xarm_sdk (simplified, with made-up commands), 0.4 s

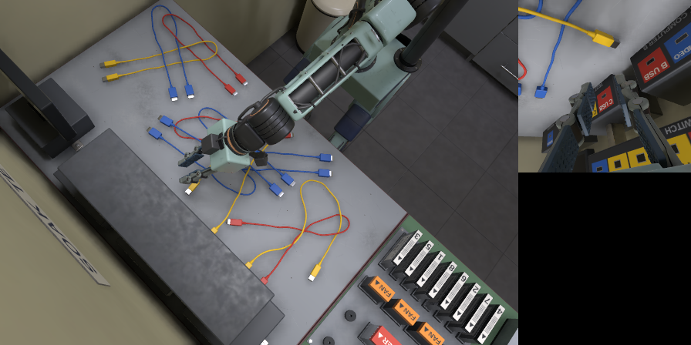R 682 -26 910, 47 -36 -81, 61 79 1, 30. Base. Camera 851 229 1786, -31 -15 -94, -69 71 12
arm.set_servo_cartesian([682.0, -26.3, 909.9, 179.5, 35.9, 141.8])
arm.set_gripper_position(184)
base.move(0.0, 0.0, 0.0)

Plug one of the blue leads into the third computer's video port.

arm.set_servo_cartesian([662.4, -124.7, 918.7, 179.6, 35.4, 114.2])
